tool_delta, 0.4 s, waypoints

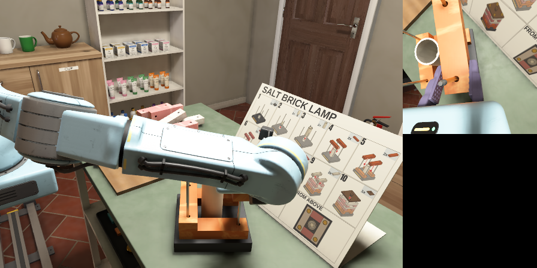R 110 390 524, -2 69 73, 100 -1 3, 40. Base. Camera 544, 1 46 89, 100 -2 0

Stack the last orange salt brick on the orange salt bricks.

R459499538500500500490 B500500500
